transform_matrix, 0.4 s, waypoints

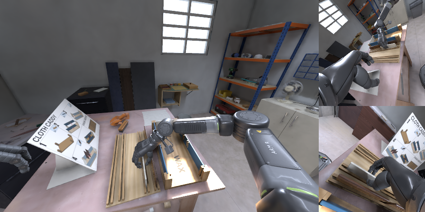R 434 -100 60, 1 4 -100, 14 99 4, 18, tips 15 30 125, 24 63 125, 6 63 125, -10 40 66, -21 39 60. L 369 242 274, 10 -19 -98, -46 86 -21, 54, tips 15 -12 124, 24 -81 125, 6 -81 125, -10 -40 66, -21 -39 60. Base. Head -23 24. Camera 96 -35 541, 82 -35 -44, -39 -92 1
right matrix: -0.990 0.142 0.006 0.434 0.142 0.989 0.044 -0.100 0.000 0.044 -0.999 0.060; gripper: 0.018; thumb: 0.015 0.030 0.125; index: 0.024 0.063 0.125; middle: 0.006 0.063 0.125; ring: -0.010 0.040 0.066; little: -0.021 0.039 0.060
left matrix: -0.884 -0.457 0.097 0.369 -0.467 0.864 -0.188 0.242 0.002 -0.212 -0.977 0.274; gripper: 0.054; thumb: 0.015 -0.012 0.124; index: 0.024 -0.081 0.125; middle: 0.006 -0.081 0.125; ring: -0.010 -0.040 0.066; little: -0.021 -0.039 0.060
base: 0.000 0.000 0.000
head: -0.396 0.425

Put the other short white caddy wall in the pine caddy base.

right matrix: -0.990 0.142 0.008 0.434 0.142 0.989 0.044 -0.100 -0.001 0.044 -0.999 0.054; gripper: 0.011; thumb: 0.015 0.035 0.125; index: 0.024 0.059 0.125; middle: 0.006 0.058 0.125; little: -0.022 0.039 0.060
left matrix: -0.884 -0.457 0.098 0.368 -0.468 0.864 -0.188 0.242 0.001 -0.212 -0.977 0.274; index: 0.024 -0.082 0.125
